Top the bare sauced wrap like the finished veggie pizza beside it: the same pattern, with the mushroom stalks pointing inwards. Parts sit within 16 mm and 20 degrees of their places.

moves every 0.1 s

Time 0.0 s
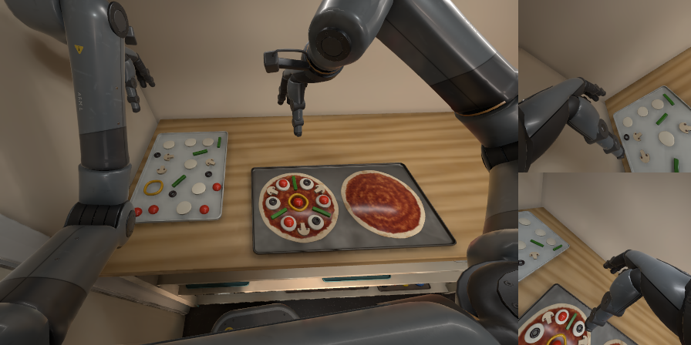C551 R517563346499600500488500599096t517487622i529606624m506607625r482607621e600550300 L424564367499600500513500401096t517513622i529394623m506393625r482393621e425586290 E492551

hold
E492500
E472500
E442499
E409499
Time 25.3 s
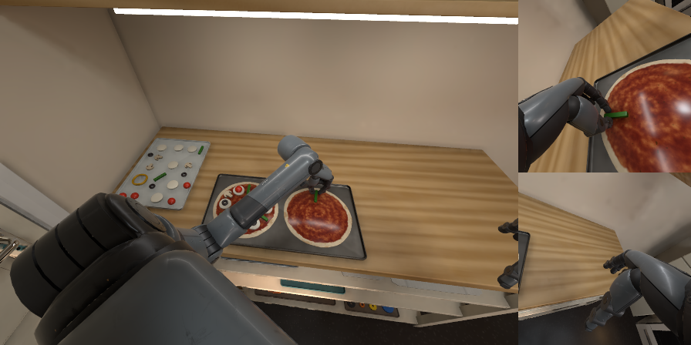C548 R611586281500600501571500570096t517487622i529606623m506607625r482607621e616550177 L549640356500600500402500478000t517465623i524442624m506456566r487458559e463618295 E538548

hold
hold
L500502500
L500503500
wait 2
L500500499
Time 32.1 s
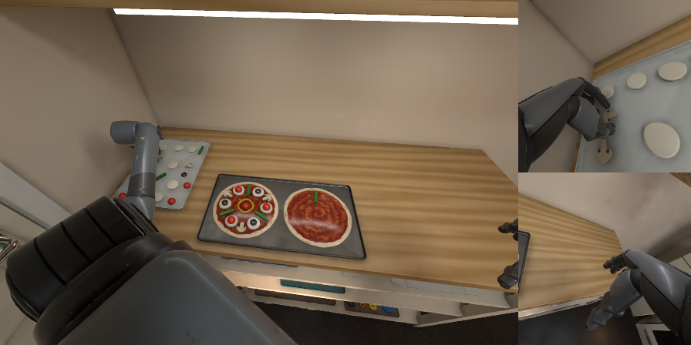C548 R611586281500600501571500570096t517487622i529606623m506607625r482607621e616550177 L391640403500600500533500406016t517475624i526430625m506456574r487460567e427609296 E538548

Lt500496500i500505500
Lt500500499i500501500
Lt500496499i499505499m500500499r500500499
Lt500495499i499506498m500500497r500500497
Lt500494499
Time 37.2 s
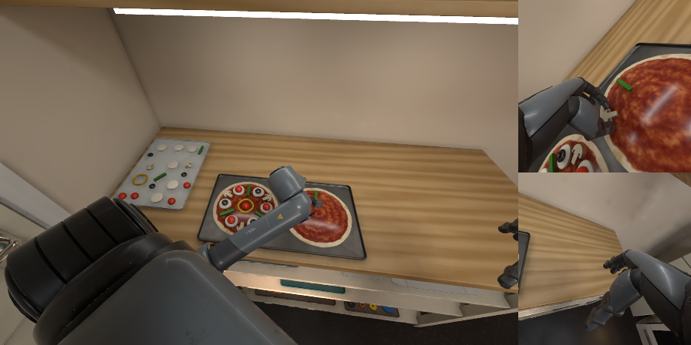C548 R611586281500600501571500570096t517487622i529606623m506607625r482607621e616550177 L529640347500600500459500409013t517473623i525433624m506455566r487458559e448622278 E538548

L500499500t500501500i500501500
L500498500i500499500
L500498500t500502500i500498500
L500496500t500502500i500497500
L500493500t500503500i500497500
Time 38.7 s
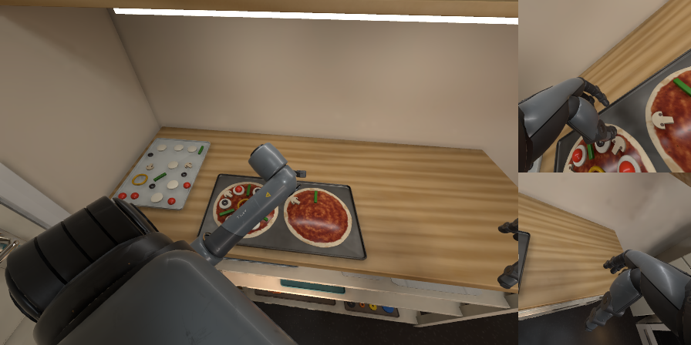C548 R611586281500600501571500570096t517487622i529606623m506607625r482607621e616550177 L508630361501600500493500400026t517483623i526424625m506456574r487460567e449622279 E538548

L445500531500475501500e494499505
L442501531500475501500e495498505
L441500529500475500500e496498506
L441500527500474501500e497498508
L440500525500474501500e497497510
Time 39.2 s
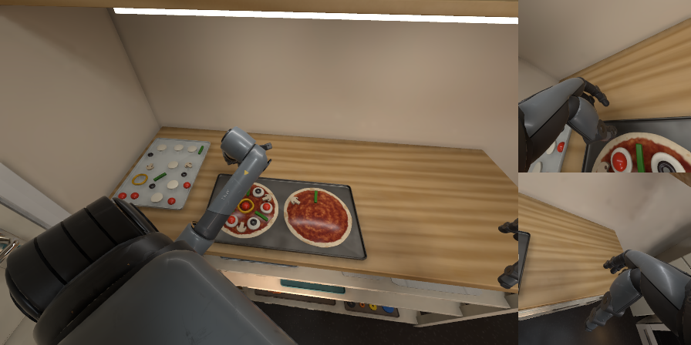C548 R611586281500600501571500570096t517487622i529606623m506607625r482607621e616550177 L476630377500600500540500408026t517483623i526424625m506456574r487460567e447621282 E538548

L439500523500475501500e496497511
L438501520500475501500e495496512
L438500518500475501500e495496514
L441500516500476501500e495495514
L446502513500478501500e494495513
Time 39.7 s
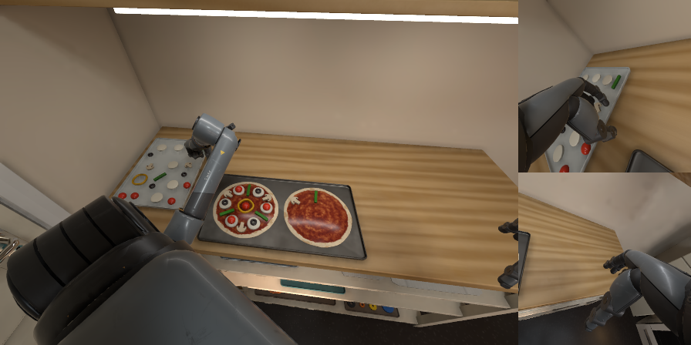C548 R611586281500600501571500570096t517487622i529606623m506607625r482607621e616550177 L443630387501600500577499436026t517483623i526424625m506456574r487460567e445619289 E538548

L454503510501482501500
L462505507500485501500
L472506504500488501500
L481506503500491501500
L489506502500495501500
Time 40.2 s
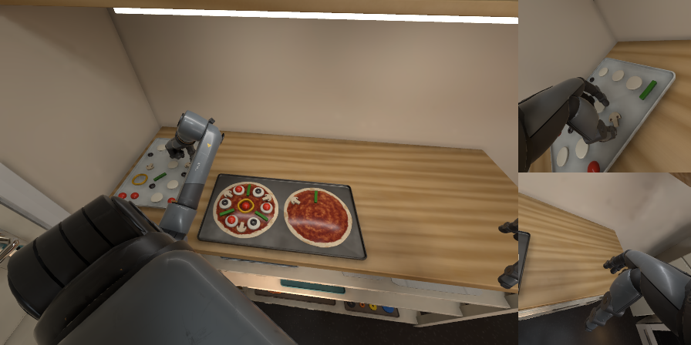C548 R611586281500600501571500570096t517487622i529606623m506607625r482607621e616550177 L427633390500600500590500456026t517483623i526424625m506456575r487460567e443616294 E538548

L496505500501497500500
hold
L500501500
hold
hold
L501508500499501500500
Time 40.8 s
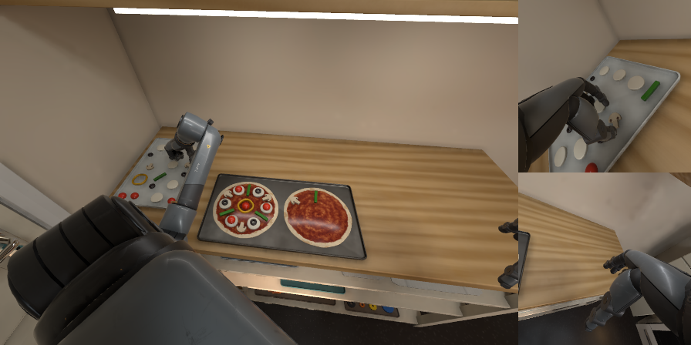C548 R611586281500600501571500570096t517487622i529606623m506607625r482607621e616550177 L426634390500600501590500457026t517483623i526424625m506456575r487460567e443616294 E538548

L501516500499503500500
L501516500
L500511500
L500506500
hold
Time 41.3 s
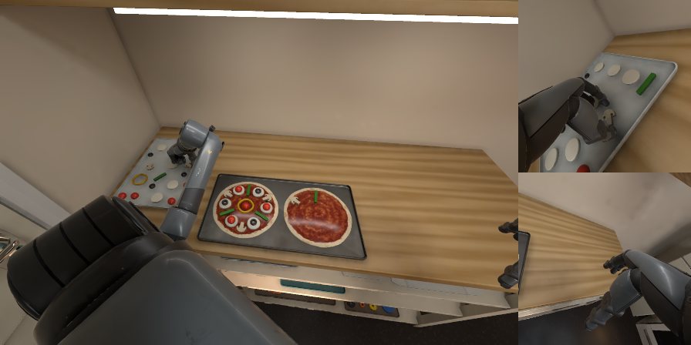C548 R611586281500600501571500570096t517487622i529606623m506607625r482607621e616550177 L426640391500600500589500455026t517483623i526425625m506456575r487460567e443617292 E538548

L500502500500500500500
hold
Lt500498500i500502500
Lt500495500i500504500
hold
Lt500496500i500504500
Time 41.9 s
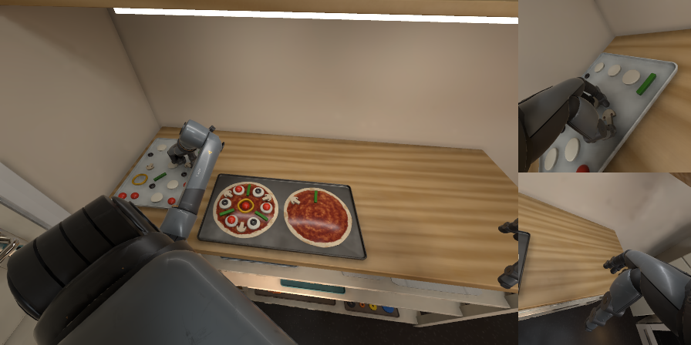C548 R611586281500600501571500570096t517487622i529606623m506607625r482607621e616550177 L426640391500600500589500455021t517479623i526427625m506456575r487460567e443617292 E538548

Lt500496500i500504500
Li500504500
Lt500496500i500504500
Lt500496500i500504500
Lt500496500i500504500
Lt500499500i500502500
Lt501496499i500505499m500500498r500500498
Li500506499m500500497r500500497
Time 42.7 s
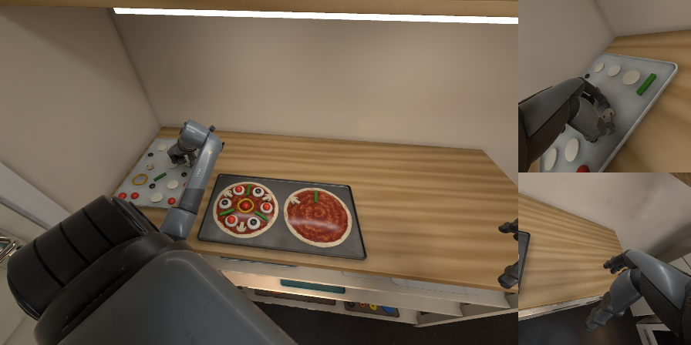C548 R611586281500600501571500570096t517487622i529606623m506607625r482607621e616550177 L426640391500600500589501455015t517475624i526430625m506456574r487460566e443617292 E538548

Lt500494499i499507499
Lm500500497r500500497
Lm500500497r500500497
Lt501494499i499507498m500500497r500500497
Lm500500497r500500497
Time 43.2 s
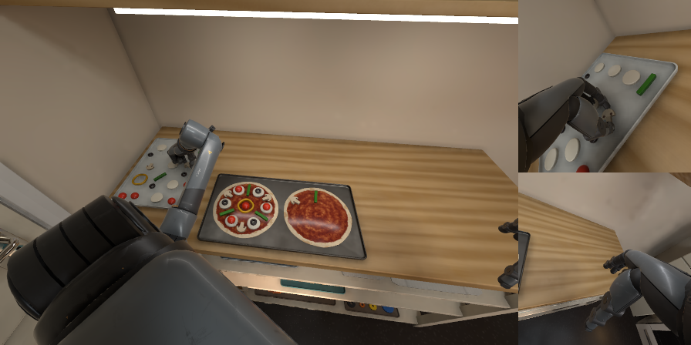C548 R611586281500600501571500570096t517487622i529606623m506607625r482607621e616550177 L426640391500600501589501455014t516474623i525432625m506456569r487460561e443617292 E538548

Lm500500497r500499498
hold
hold
L500498499
L500495499
L500491500
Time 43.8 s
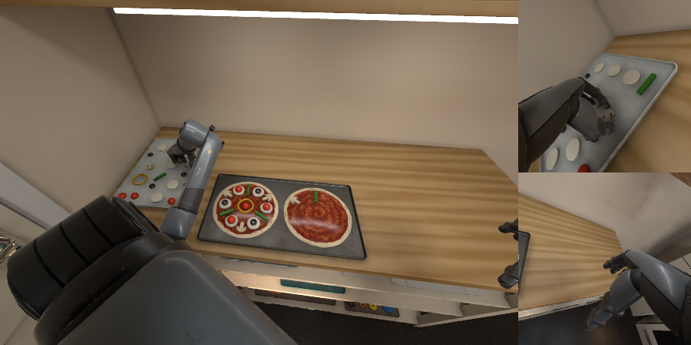C548 R611586281500600501571500570096t517487622i529606623m506607625r482607621e616550177 L426639390500600500589500455013t516474623i525432625m506456566r487459560e443617292 E538548

L501489500
L506486498500504500500
L513484496500508500500
L524486491500512500500e497502492
L534489487500515500500
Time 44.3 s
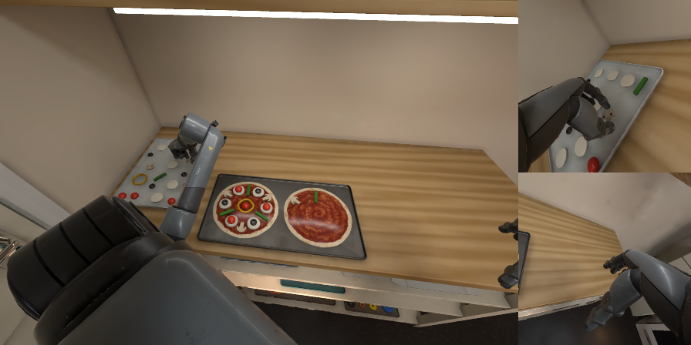C548 R611586281500600501571500570096t517487622i529606623m506607625r482607621e616550177 L432632388500600500584500445013t516474623i525432625m506456566r487459560e442617291 E538548

L544493484500519500500
L552495483500522500500
L557498481500523499500
L559499480500524499500e502504484
L559500479500525499500e500502487
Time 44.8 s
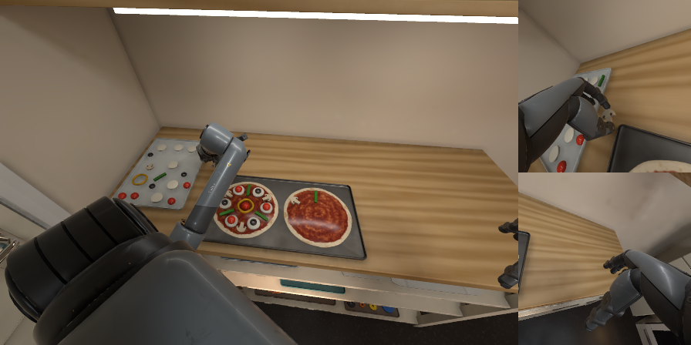C548 R611586281500600501571500570096t517487622i529606623m506607625r482607621e616550177 L461630379500600501555501417013t516474623i525432625m506456566r487459560e444620282 E538548

L560500479499526500500e501502490
L560500480500526500500e504502494
L561500480500525499500e504501497
L561500479499525499500
L560499479500526499500
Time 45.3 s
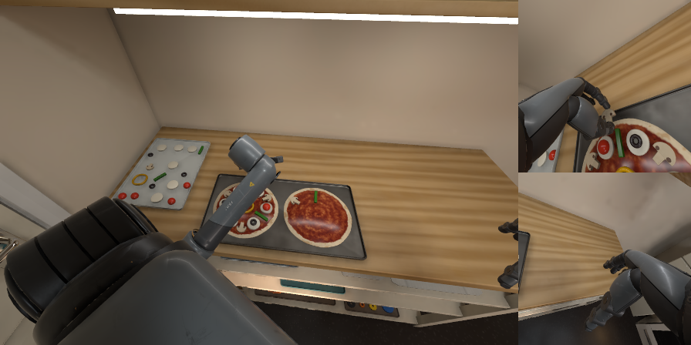C548 R611586281500600501571500570096t517487622i529606623m506607625r482607621e616550177 L494630367499600500510500401013t516474623i525432625m506456566r487459560e446621279 E538548

L560500480500526499500
L561500480500525499500
L561500480500525499500
L561500480500526499500
L561500480500526499500t502494499r500499499
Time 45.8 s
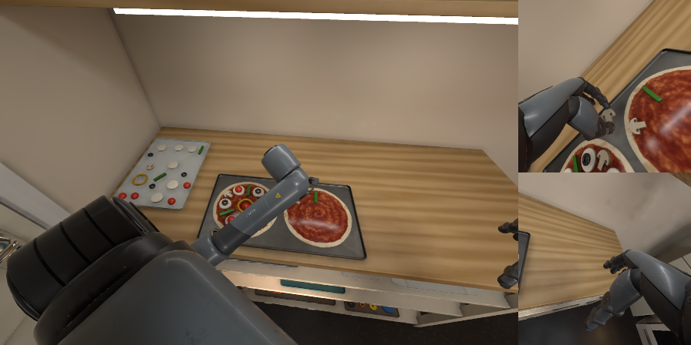C548 R611586281500600501571500570096t517487622i529606623m506607625r482607621e616550177 L527630356500600501462501407013t516474623i525432625m506456566r487459560e453621284 E538548

L560500480500525499500
L556501481500523500500e520495519
L551503483500521500500
L542505486499518499500
L535507488499515499500e511494514
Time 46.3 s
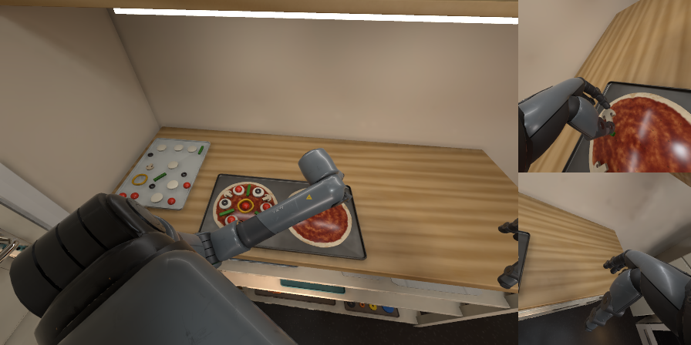C548 R611586281500600501571500570096t517487622i529606623m506607625r482607621e616550177 L556632345500600500428500430013t517474624i525432625m506456566r487458559e464619293 E538548

L525510492500512499500e505495513
L516511496500509499500e502497507
L508509498500505499500e500499502
L503506500500503499500
L500504500
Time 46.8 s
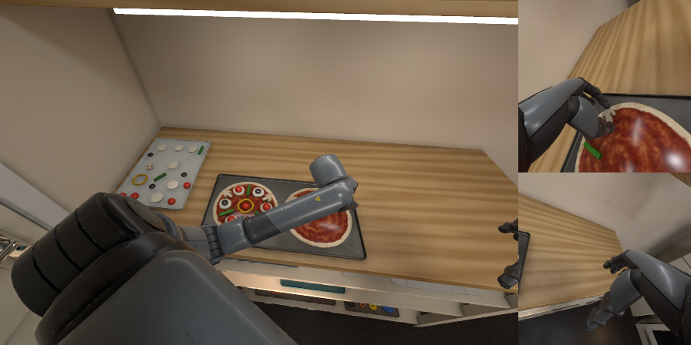C548 R611586281500600501571500570096t517487622i529606623m506607625r482607621e616550177 L564636343500600500419500442013t517474624i525432625m506456566r487458559e466617296 E538548

L499501500500500500500
hold
hold
L500504500
L500509500
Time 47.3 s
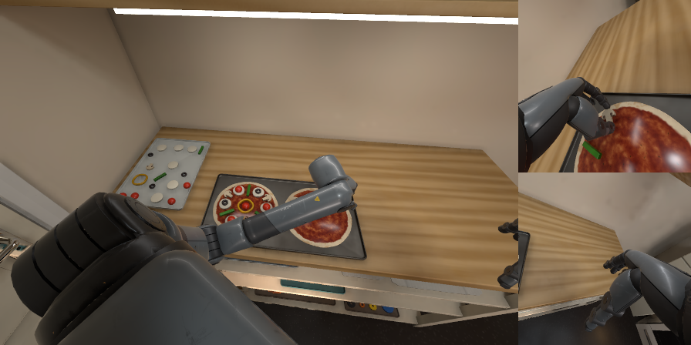C548 R611586281500600501571500570096t517487622i529606623m506607625r482607621e616550177 L564637343500600500418500442013t517474624i525432625m506456566r487458559e465617296 E538548

L500509500
L500507500
L500504500
hold
hold
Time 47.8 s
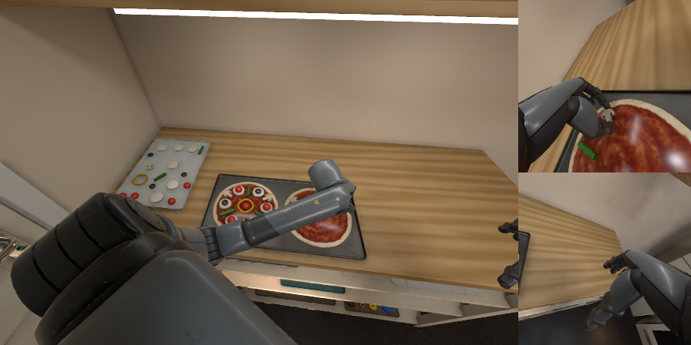C548 R611586281500600501571500570096t517487622i529606623m506607625r482607621e616550177 L564640343500600500418500442013t517474624i525432625m506456566r487458559e465618295 E538548

L500500500t501497500i500503500
L500499500t500501500i500501500
Li500499500
L500498500t500502500i500498500
L500496500t500502500i500497500
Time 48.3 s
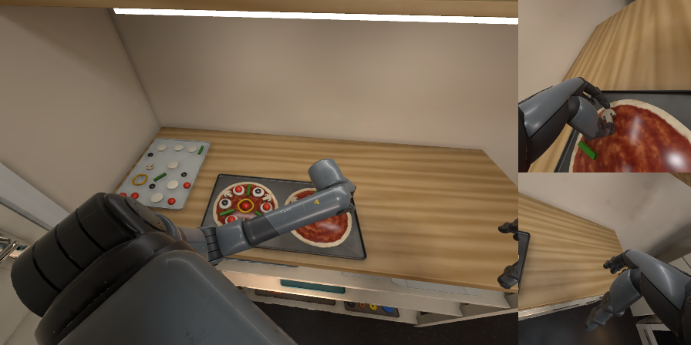C548 R611586281500600501571500570096t517487622i529606623m506607625r482607621e616550177 L564640343500600500419500442017t517476624i526430625m506456566r487458559e465618295 E538548

L500493500t500503500i500497500
L500490500t500505500i500496500m500500503r500501503
L500487500m500500506r500501505
L500486500m500500506r500501505
L500488500m500500505r500501505
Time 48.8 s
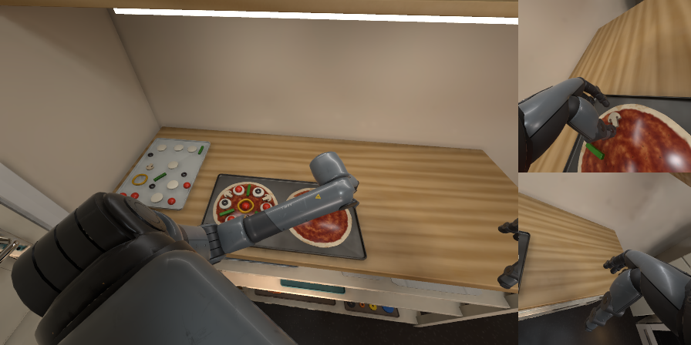C548 R611586281500600501571500570096t517487622i529606623m506607625r482607621e616550177 L564634343501600500419501442023t517481624i526426625m506456572r487459564e466617297 E538548

L499493500t500501500m500500503
hold
Lm500500501r500500501
hold
Lt500497500i500503500
L497497502500499500500t500494500i499505500
L492495505500497500500
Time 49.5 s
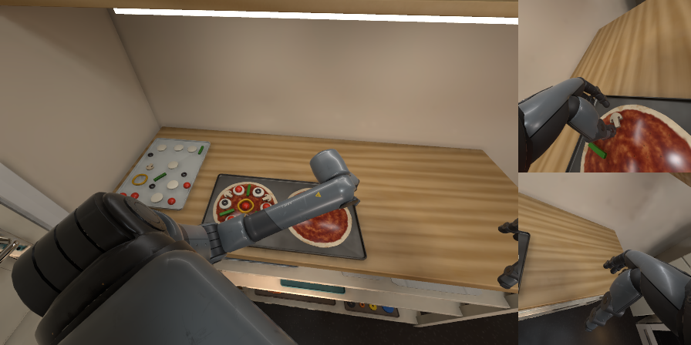C548 R611586281500600501571500570096t517487622i529606623m506607625r482607621e616550177 L563632343500600500419500442020t517479624i526428625m506456575r487460566e466617297 E538548

L485495509500493500500t500495500i499505500
L478497513500490500500t500496500i499505500
L470498517500487500500t500498500i500502500
L463499520500484500500t501496499i500504499m500500499r500500499
L455499523500481500500t500498500i500502500m500500501r500500501
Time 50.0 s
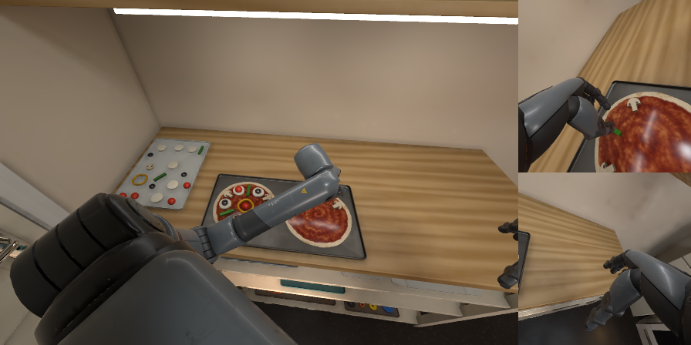C548 R611586281500600501571500570096t517487622i529606623m506607625r482607621e616550177 L550630351501600500433501426012t517473624i525434625m506456574r487460566e460618295 E538548

L448500525500479501500t500498499i500503499m500499500r500499500
L443501525500477501500t500498499i500503499m500500498r500500498
L441500525500476501500t500499500i500501500m500501500r500500499
L440500523500476500500t500498500i500502500m500501499r500500499
L440501521500477500500m500500498r500500498
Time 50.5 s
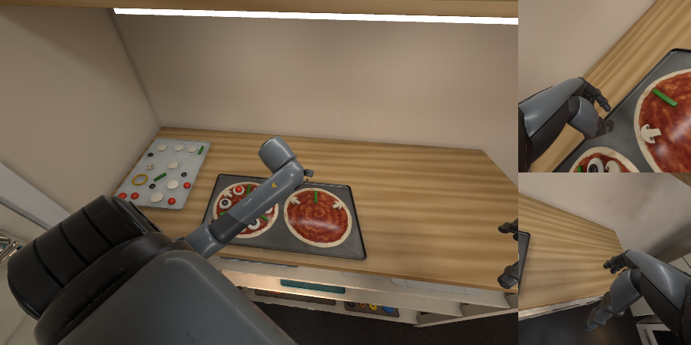C548 R611586281500600501571500570096t517487622i529606623m506607625r482607621e616550177 L519630364501600500469501405007t517470623i525438624m506457574r487460565e449620287 E538548

L439501520500476501500t500501501i500498501m500499501r500500501
L438500518500476501500i500497501r500500502e485500492
L438500515500476501500m500500502e485499492
L437500514500476501500e488499492
L437501512499476501500e491499492
